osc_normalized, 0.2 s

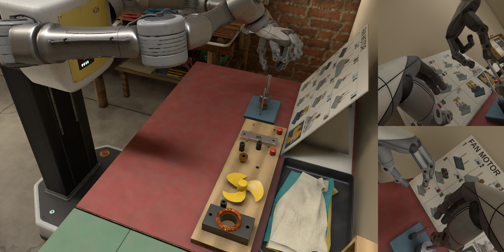R 659 204 154, 4 -7 -100, 89 46 0, 23, tips 15 31 134, 26 70 135, 7 71 136, -11 43 71. L 690 326 119, 45 -58 -69, -54 43 -72, 39, tips 14 -23 134, 25 -79 136, 7 -79 135, -11 -80 132. Base. Camera 785 -778 677, -30 72 -63, 92 39 1

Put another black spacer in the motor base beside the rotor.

[0.003, -0.168, 0.074, 0.018, 0.008, -0.119, 0.55, 0.000, 0.000, 0.000, 0.000, 0.000, 0.000, 0.000, 0.000, 0.000, 0.000, 0.000, 0.000, 0.000, 0.000, 0.000, 0.000, 0.000, 0.000, 0.24, 0.000, 0.000, 0.000, 0.000, 0.000, 0.000, 0.000, 0.000, 0.000, 0.000, 0.000, 0.000, 0.000, 0.000, 0.000]
